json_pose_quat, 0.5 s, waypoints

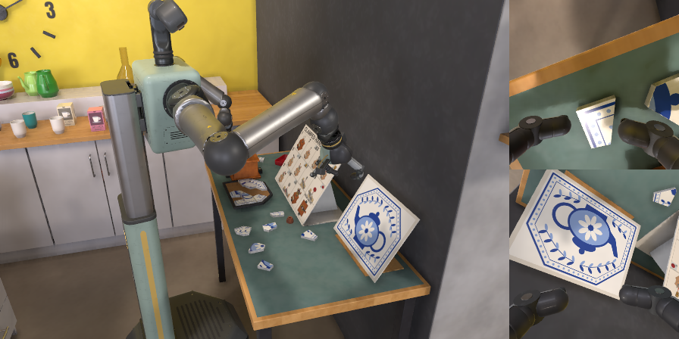R 466 -481 343, 45 14 -88, -47 88 -10, 41, tips 0 -30 130, 23 100 132, 0 28 131, -23 102 129. L 407 477 26, 6 13 -99, 82 -57 -2, 38, tips 0 29 129, 23 -103 129, 0 -27 131, -23 -103 129. Base. Camera -192 -1390 903, 33 83 -44, 92 -38 -3
{"right": {"position": [0.466, -0.481, 0.343], "rotation": [0.242, -0.249, 0.938, 0.010], "gripper": 0.041, "thumb": [0.000, -0.030, 0.130], "index": [0.023, 0.100, 0.132], "middle": [0.000, 0.028, 0.131], "ring": [-0.023, 0.102, 0.129]}, "left": {"position": [0.407, 0.477, 0.026], "rotation": [0.043, -0.883, -0.464, -0.054], "gripper": 0.038, "thumb": [0.000, 0.029, 0.129], "index": [0.023, -0.103, 0.129], "middle": [0.000, -0.027, 0.131], "ring": [-0.023, -0.103, 0.129]}, "base": [0.000, 0.000, 0.000]}

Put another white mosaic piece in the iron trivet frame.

{"right": {"index": [0.023, 0.103, 0.128], "ring": [-0.023, 0.103, 0.129]}, "left": {"position": [0.407, 0.478, 0.008], "ring": [-0.023, -0.102, 0.129]}}
